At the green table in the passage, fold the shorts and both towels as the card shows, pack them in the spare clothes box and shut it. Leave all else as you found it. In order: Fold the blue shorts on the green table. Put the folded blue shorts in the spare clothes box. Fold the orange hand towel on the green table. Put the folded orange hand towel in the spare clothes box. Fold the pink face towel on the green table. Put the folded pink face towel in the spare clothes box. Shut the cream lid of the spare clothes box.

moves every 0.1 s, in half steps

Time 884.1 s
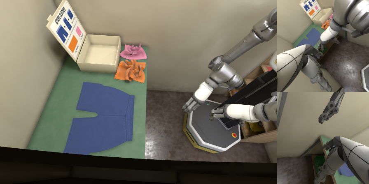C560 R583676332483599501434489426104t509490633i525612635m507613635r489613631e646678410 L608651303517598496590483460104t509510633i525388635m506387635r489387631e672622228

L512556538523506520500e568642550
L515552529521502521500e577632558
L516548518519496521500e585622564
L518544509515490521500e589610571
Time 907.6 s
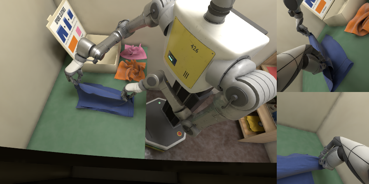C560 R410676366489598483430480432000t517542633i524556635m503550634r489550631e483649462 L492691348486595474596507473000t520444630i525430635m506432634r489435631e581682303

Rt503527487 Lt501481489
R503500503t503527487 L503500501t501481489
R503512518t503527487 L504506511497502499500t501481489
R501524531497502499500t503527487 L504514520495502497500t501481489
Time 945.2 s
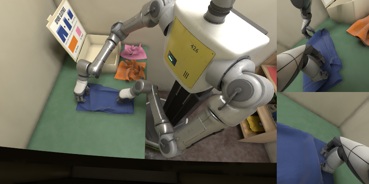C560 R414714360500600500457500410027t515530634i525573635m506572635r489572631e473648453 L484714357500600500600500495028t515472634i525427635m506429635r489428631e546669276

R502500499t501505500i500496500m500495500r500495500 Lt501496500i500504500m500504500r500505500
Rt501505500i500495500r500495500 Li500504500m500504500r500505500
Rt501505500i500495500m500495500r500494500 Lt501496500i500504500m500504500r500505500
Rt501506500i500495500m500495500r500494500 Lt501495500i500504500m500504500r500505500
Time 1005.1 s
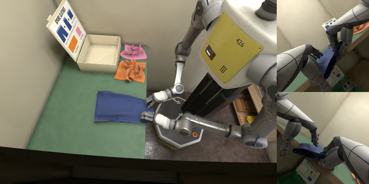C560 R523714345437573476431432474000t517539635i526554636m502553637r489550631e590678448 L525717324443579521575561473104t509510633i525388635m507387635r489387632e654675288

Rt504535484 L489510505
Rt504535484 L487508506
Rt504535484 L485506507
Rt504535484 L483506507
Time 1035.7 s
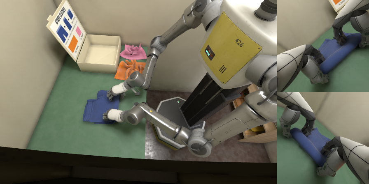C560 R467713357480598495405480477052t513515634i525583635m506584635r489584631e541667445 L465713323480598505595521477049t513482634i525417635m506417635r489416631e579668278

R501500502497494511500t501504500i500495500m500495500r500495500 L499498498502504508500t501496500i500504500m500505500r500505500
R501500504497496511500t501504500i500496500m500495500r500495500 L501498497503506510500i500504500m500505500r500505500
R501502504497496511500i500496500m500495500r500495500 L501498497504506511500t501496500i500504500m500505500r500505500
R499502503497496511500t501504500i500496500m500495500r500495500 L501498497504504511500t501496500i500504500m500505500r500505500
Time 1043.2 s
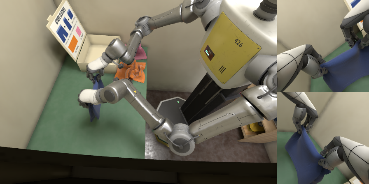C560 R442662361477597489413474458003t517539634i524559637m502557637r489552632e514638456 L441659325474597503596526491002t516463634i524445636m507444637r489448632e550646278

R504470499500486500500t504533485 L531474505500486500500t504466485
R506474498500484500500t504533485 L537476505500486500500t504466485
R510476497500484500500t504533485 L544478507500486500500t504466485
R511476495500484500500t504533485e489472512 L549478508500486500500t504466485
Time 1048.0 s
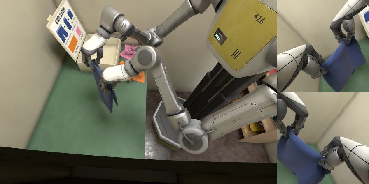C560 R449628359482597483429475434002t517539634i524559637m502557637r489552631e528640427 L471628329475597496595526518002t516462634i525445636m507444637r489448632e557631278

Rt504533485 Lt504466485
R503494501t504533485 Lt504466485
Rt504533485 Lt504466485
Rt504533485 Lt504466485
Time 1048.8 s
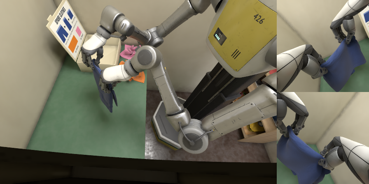C560 R449628359482597482429475434002t517539634i524559637m502557637r489552631e528640427 L471628329475597496595526518002t516462634i525445636m507444637r489448632e557631278

Rt504533485 Lt504466485
Rt504533485 Lt504466485
Rt504533485 Lt504466485
Rt504533485 Lt504466485
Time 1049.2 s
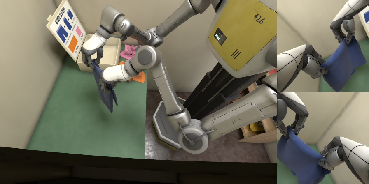C560 R449628359482597482429475434002t517539634i524559637m502557637r489552631e528640427 L471628329475597496595526518002t516462634i525445636m507444637r489448632e557631278

Rt504533485 Lt504466485
Rt504533485 Lt504466485
Rt504533485 Lt504466485 B502500495
Rt504533485 Lt504466485 B507501485
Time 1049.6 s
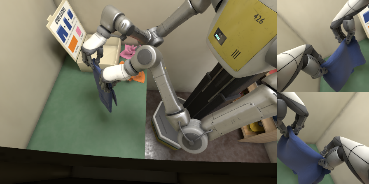C560 R449628360481597483429475435002t517539634i524559637m502557637r489552631e528640428 L470627331474597496595526517002t516462634i525445636m507444637r489448632e556631279

Rt504533485 Lt504466485 B514502473
Rt504533485 Lt504466485 B520502461
Rt504533485 Lt504466485 B526502450
Rt504533485 Lt504466485 B530502441
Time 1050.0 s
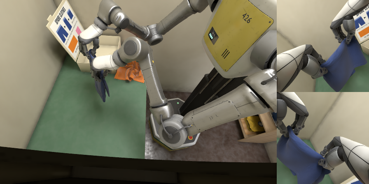C560 R440628379479597485421475444002t517539634i524559637m502557637r489552631e528640435 L457628347474597500597526504002t516462634i525445636m507444637r489448632e539630283

Rt504533485 Lt504466485 B533502434
Rt504533485 Lt504466485 B536502429
Rt504533485 Lt504466485 B538502426
Rt504533485 Lt504466485 B538502424
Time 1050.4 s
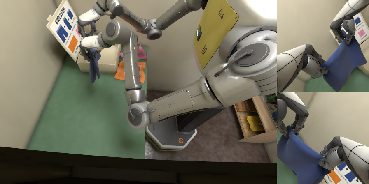C560 R432628409477597489412475460002t517539634i524559637m502557637r489552631e529640448 L443628374475597504596526486002t516462634i524445636m507444637r489448632e508631298

Rt504533485 Lt504466485 B538502425
Rt504533485 Lt504466485 B536502429
Rt504533485 Lt504466485 B534502433
Rt504533485 Lt504466485 B530502440
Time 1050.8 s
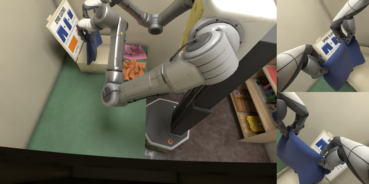C560 R430628449475597495405475483002t517539634i524559637m502557637r489552631e534640462 L433628412477597510589526463002t516462634i524444636m507444637r489448632e480631320

Rt504533485 Lt504466485 B525502449
Rt504533485 Lt504466485 B520502459
Rt504533485 Lt504466485 B514502471
Rt504533485 Lt504466485 B508501483
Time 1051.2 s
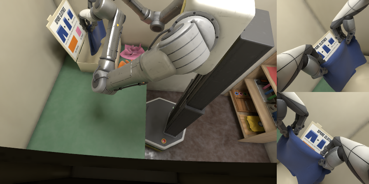C560 R433628466475597498404475493002t517539634i525559637m502557637r489552631e538640469 L432628429478597513585526454002t516462634i524444636m507444637r489448632e467631335

Rt504533485 Lt504466485
Rt504533485 Lt504466485
Rt504533485 Lt504466485
Rt504533485 Lt504466485
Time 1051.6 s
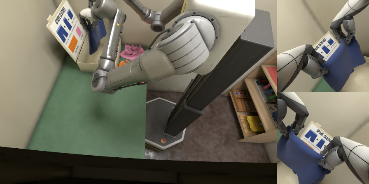C560 R434628467475597498404475494002t517539634i525559637m502557637r489552631e539640469 L432627430478597513584526453002t516462634i524444636m507444637r489448632e466631336

Rt504533485 Lt504466485
Rt504533485 Lt504466485
Rt504533485 Lt504466485
Rt504533485 Lt504466485
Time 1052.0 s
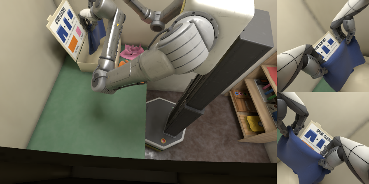C560 R434628467475597498403475494002t517539634i525559637m502557637r489552631e538640469 L432628430478597513585526453002t516462634i524444636m507444637r489448632e466631336

Rt504533485 Lt504466485
Rt504533485 Lt504466485
R501498497500500500500t504533485 L501498497500500500500t504466485
Rt504533485 Lt504466485
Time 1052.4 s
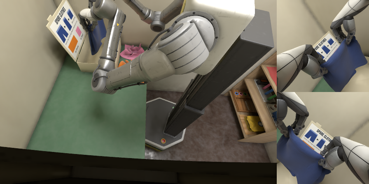C560 R434628467475597498403475494002t517539634i525559637m502557637r489552631e539640469 L432628430478597513585526454002t516462634i524445636m507444637r489448632e466631336

Rt504533485 Lt504466485
Rt504533485 Lt504466485
Rt504533485 Lt504466485
Rt504533485 Lt504466485
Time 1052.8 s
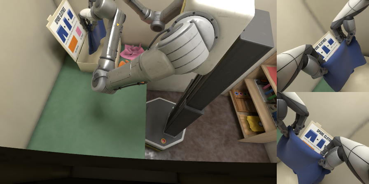C560 R434628467475597498403475494002t517539634i525559637m502557637r489552631e539640469 L432628430478597513585526454002t516462634i524445636m507444637r489448632e466631336

Rt504533485 Lt504466485
Rt504533485 Lt504466485
Rt504533485 Lt504466485
Rt504533485 Lt504466485
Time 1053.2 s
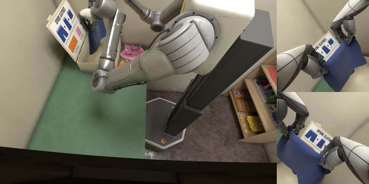C560 R434628467475597498403475494002t517539634i525559637m502557637r489552631e539640469 L432628430478597513585526454002t516462634i524445636m507444637r489448632e466631336

Rt504533485 Lt504466485
Rt504533485 Lt504466485
Rt504533485 Lt504466485
Rt504533485 Lt504466485
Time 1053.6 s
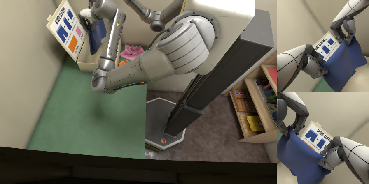C560 R434628467475597498403475494002t517539634i525559637m502557637r489552631e539640469 L432628430478597513585526454002t516462634i524445636m507444637r489448632e466631336

Rt504533485 Lt504466485
Rt504533485 Lt504466485
Rt504533485 Lt504466485
Rt504533485 Lt504466485
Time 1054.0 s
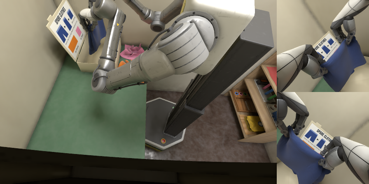C560 R434628467475597498403475494002t517539634i525559637m502557637r489552631e539640469 L432628430478597513585526454002t516462634i524445636m507444637r489448632e466631336

Rt504533485 Lt504466485
Rt504533485 Lt504466485
Rt504533485 Lt504466485
Rt504533485 Lt504466485
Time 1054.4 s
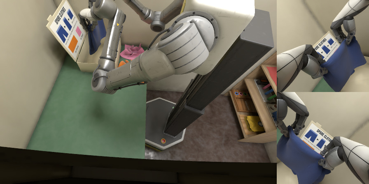C560 R434628467475597498403475494002t517539634i525559637m502557637r489552631e539640469 L432628430478597513585526454002t516462634i524445636m507444637r489448632e466631336

Rt504533485 Lt504466485
Rt504533485 Lt504466485
Rt504533485 Lt504466485
Rt504533485 Lt504466485
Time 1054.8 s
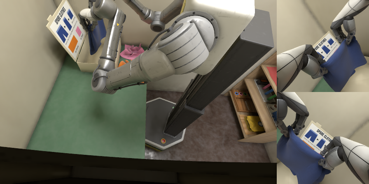C560 R434628467475597498403475494002t517539634i525559637m502557637r489552631e539640469 L432628430478597513585526454002t516462634i524445636m507444637r489448632e466631336

Rt504533485 Lt504466485
R494496502t504533485 L494498500t504466485
R483498505t504533485 L482500503t504466485
R473500508t504533485 L475502508t504466485
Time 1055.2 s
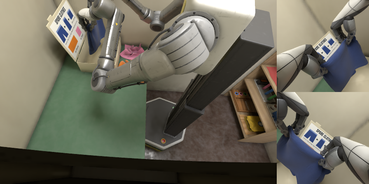C560 R431629468475597498403475494002t517539634i525559637m502557637r489552631e537639470 L429628431478597513585526454002t516462634i524445636m507444637r489448632e465630336

R471500509t504533485 L473504508500502500500t504466485
R472502511t504533485 L473504508t504466485
R473502508t504533485 L473506506t504466485
R473504508t504533485 L473506506501502502500t504466485
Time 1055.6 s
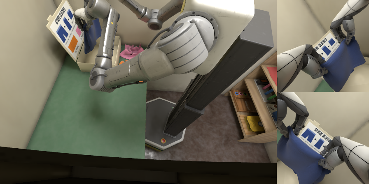C560 R426630470475597498403475493002t517539634i525559637m502557637r489552631e534637470 L424629433478597513585525453002t516462634i524445636m507444637r489448632e464629337

R473506508501500502500t504533485 L475508506t504466485
R473506508t504533485 L475510506t504466485
R475506508503500501500t504533485 L475512506500502500500t504466485
R475510508t504533485 L475512506t504466485
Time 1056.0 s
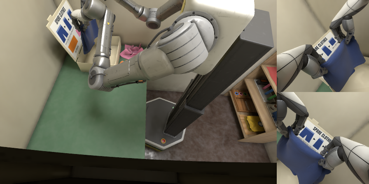C560 R419633472475597498403475493002t517539634i525559637m502557637r489552631e531635470 L418632436478597513584526452002t516462634i524445636m507444637r489448632e463627337

R475510508501500502500t504533485 L476512505t504466485e489490497
R476510505t504533485 L478514503t504466485
R478512505t504533485 L477514501501502502500t504466485
R480514504503500501500t504533485 L479516500t504466485
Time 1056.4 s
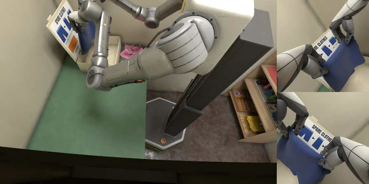C560 R414636474475597497404475492002t517539634i525559637m502557637r489552631e528634470 L412636437478597513584526452002t516462634i524444636m507444637r489448632e462626337

R482514502t504533485 L481518500500502500500t504466485
R484516501t504533485 L482520497t504466485
R484518501t504533485 L482522497t504466485
R483522499t504533485 L482526497t504466485
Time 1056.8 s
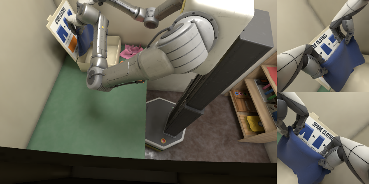C560 R410641474475597498404475492002t517539634i524559637m502557637r489552631e527634469 L408641437478597513584526452002t516462634i524445636m507444637r489448632e462627337

R483526499t504533485 L484530497t504466485
R485530500t504533485 L486534496t504466485
R487532500t504533485 L487536498t504466485
R489534499t504533485 L489536497t504466485
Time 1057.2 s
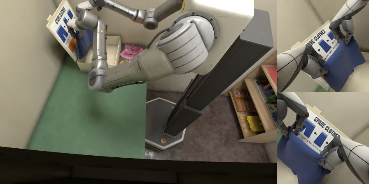C560 R407648474475597498404475492002t517539634i524559637m502557637r489552631e526634467 L406647438478597513584526452002t516462634i524445636m507444637r489448632e463628336

R492534500t504533485 L491538497t504466485
R496534499t504533485 L494538495t504466485
R497534499t504533485 L497536497t504466485e503504497
R500536500t504533485 L499538496t504466485
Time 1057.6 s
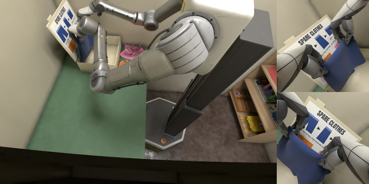C560 R406657474474597498404474492002t517539634i524559637m502557637r489552631e526635465 L404657438478597513584526452002t516462634i524445636m507444637r489448632e465630336

R500538500t504533485 L501540496t504466485
R502536499t504533485 L501540496t504466485
R502534499t504533485 L501536497t504466485
R506530500t504533485 L505532496t504466485
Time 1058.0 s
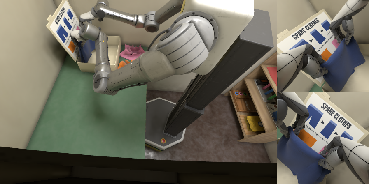C560 R406666474475597498404474492002t517539634i524559637m502557637r489552631e528637464 L404665438478597513584526452002t516462634i524445636m507444637r489448632e468632336

R512522498501500497500t504533485 L511526496497502499500t504466485
R522518497t504533485 L524520495t504466485
R535516498501500497500t504533485 L534518496497500497500t504466485
R539516498501500496500t504533485 L538518494t504466485
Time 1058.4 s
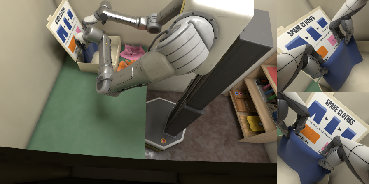C560 R411671474477597498403477492002t517539634i524559637m502557637r489552631e532640463 L410670437480597512584524451002t516462634i524445636m507444637r489448632e471635336

R537516499501500496500t504533485 L538520494499500496500t504466485
R533518498501500496500t504533485 L534522496498502494500t504466485e508506500
R529522499500500494500t504533485 L529522497496502495500t504466485
R527522500502500493500t504533485 L526524496496500495500t504466485
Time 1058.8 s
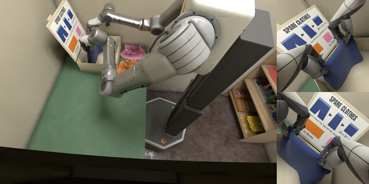C560 R418676473481598498402481492002t517539634i524559637m502557637r489552631e537642463 L417675437483598510585520450002t516462634i524445636m507444637r489448632e474637335

R527522500502502493500t504533485e510510493 L528524495496500495500t504466485
R521514500t504533485e506506492 L522516495496500495500t504466485
Rt504533485 Lt504466485
Rt504533485 L501500496t504466485
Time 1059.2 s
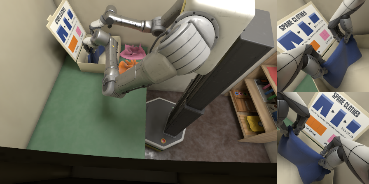C560 R422679473483599499402483492002t517539634i524559637m502557637r489552631e540644462 L420678437485599508585517451002t516462634i524445636m507444637r489448632e476639335

Rt504533485 L499500496500502500500t504466485
Rt504533485 Lt504466485
R502496499t504533485 Lt504466485
Rt504533485 Lt504466485
Rt504533485 Lt504466485
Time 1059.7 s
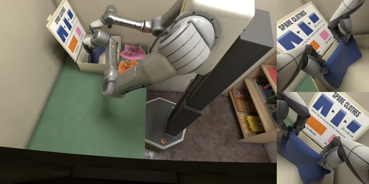C560 R422679473483599499402483492002t517539634i524559637m502557637r489552631e540644462 L420679437485599509585517450002t516462634i524445636m507444637r489448632e476639335

Rt504533485 Lt504466485
Rt504533485 Lt504466485
Rt504533485 Lt504466485
Rt504533485 Lt504466485
Rt504533485 Lt504466485
Rt504533485 Lt504466485
R504500499t504533485 L505502496t504466485
R515508500501500496500t504533485 L513510496499500496500t504466485
R523516499500500494500t504533485 L522518495496500495500t504466485
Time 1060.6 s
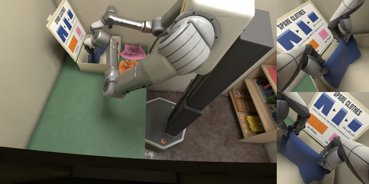C560 R424681473485599499401485492002t517539634i524559637m502557637r489552631e541645462 L422680437487599508585515450002t516462634i524445636m507444637r489448632e477639335

R525520499502500493500t504533485 L526522496496500495500t504466485
R525522499502500493500t504533485 L526524496496500495500t504466485
R525522499500500494500t504533485 L524524497496502495500t504466485
R525520499500500494500t504533485 L524524495496502493500t504466485
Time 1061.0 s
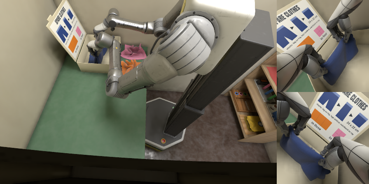C560 R428686473489599499401489492002t517539634i524558637m502557637r489552631e544646462 L427685437490599506586511450002t516462634i524445636m507444637r489448632e479641336

R523520499502500493500t504533485 L522524495496500493500t504466485
R523520499502500493500t504533485 L522522495496500495500t504466485
R523520499502500493500t504533485 L524522497496500495500t504466485
R523518499502500493500t504533485 L524522497496500493500t504466485
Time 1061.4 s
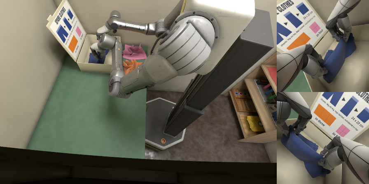C560 R434691473495600499400495491002t517539634i524558636m502557637r489552631e547647461 L432691437495600503586506450002t516462634i524445636m507444637r489448632e482643337

R521518500502502493500t504533485 L522520495496502493500t504466485e499500504
R521516500501502491500t504533485 L520520496496502493500t504466485e497498505
R521516500501500491500t504533485 L520518496495500491500t504466485
R521516500501500491500t504533485 L520518496495500491500t504466485
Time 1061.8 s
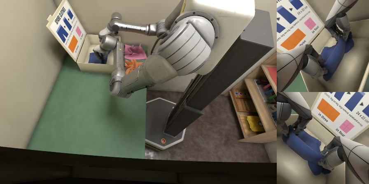C560 R439696473501600500400501492002t517539634i524558636m502557637r489552631e549648461 L437695436501600500586499450002t516462634i524445636m507444637r489448632e483643338

R521516500501500489500t504533485 L520518496495500491500t504466485
R521514500503500489500t504533485 L520516496495500491500t504466485
R519514500503500491500t504533485 L520516496496502493500t504466485
R518514498501500491500t504533485 L517516495496502493500t504466485
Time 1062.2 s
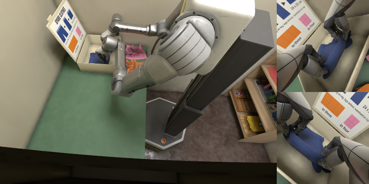C560 R443700473508600500401508492002t517539634i524558636m502557637r489552631e550648461 L442699436506600496586493449002t516462634i524445636m507444637r489448632e485644340

R518512498501500491500t504533485 L517516495495500491500t504466485
R515508500502500493500t504533485 L515512495496500493500t504466485
Rt504533485 Lt504466485
R502498499t504533485 Lt504466485
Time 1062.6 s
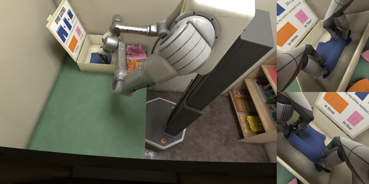C560 R446702472512599501401512492002t517539634i524558636m502557637r489552631e550648461 L444701436510599494586488450002t516462634i524445636m507444637r489448632e486644341

Rt504533485 L501500496t504466485
Rt504533485 Lt504466485
Rt504533485 Lt504466485
Rt504533485 Lt504466485
R501498502t504533485 L503500495499500498500t504466485
R502500499501500497500t504533485 L503504495497500497500t504466485
R502502499501500496500t504533485 L503506497497500497500t504466485
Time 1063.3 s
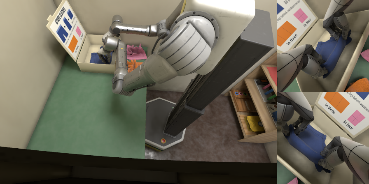C560 R446702472513599501401513492002t517539634i524558636m502557637r489552631e550648461 L444702436511599493586487450002t516462634i524445636m507444637r489448632e486644341

R502504499503500495500t504533485 L503508497497500497500t504466485
R504504499503500495500t504533485 L503508495498502494500t504466485
R504504499501500496500t504533485 L503506495498502494500t504466485
R502504499501500496500t504533485 L503506495496500495500t504466485
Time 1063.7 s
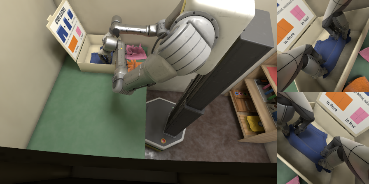C560 R447704472517599501402517492002t517539634i524558636m502557637r489552631e549648461 L445704436515599492585483450002t516462634i524445636m507444637r489448632e486643342

R502504499501500496500t504533485 L503506495t504466485
R502502499501502496500t504533485 L501504496t504466485
Rt504533485 L501502496499500498500t504466485
R502496499502500499500t504533485 Lt504466485
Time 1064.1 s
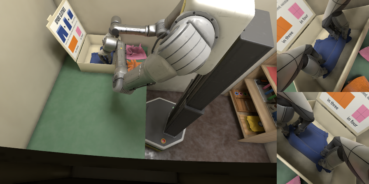C560 R447705472519598501402519492002t517539634i524558636m502557637r489552631e548648461 L445705436516598491585481451002t516462634i524445636m507444637r489448632e486643343

Rt504534485 Lt504466485
Rt504533485 Lt504466485
R500498500t503529488i497482492m503489494r500502500 Lt503471488i497517493m499511494r500498500
Rt501512495i500497498m504501497r500507500 Lt501487495i499502498m499498498r500492500
Rt499494499i500511499m503511499r500518501 Lt499505499i500487499m499487498r500482500
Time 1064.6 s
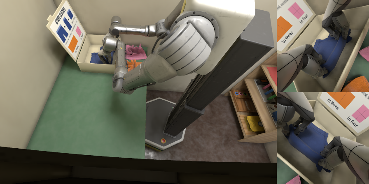C560 R447705472519598501402519492003t517539634i525558636m504558637r489554631e548648461 L445705436516598491585481451002t516462634i526444636m508443637r489446632e486643343

Rt498489500i499515500m502512499r500522501 Lt498510500i500483499m499486499r500481500
Rt498486500i499516499m501515498r500515500 Lt498513501i499483499m499486498r500486500
Ri500510499m501510499r500507499 Lt498510501r500493500
Rt499497500i500503499m500504499 Lt499503500i499497500m500496499
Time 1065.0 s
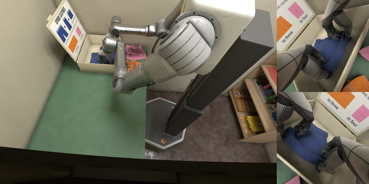C560 R447705472519598501402519492032t515527634i525575635m507574635r489574632e548648461 L445705436516598490585481451031t515473634i525425635m506427635r489427632e486643343

Ri500499500 Li500501500m500499501
Rm500499501 Lt500498500
Rt500501500
Rt500501500 Lt500499500
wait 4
R501488497 L501490497
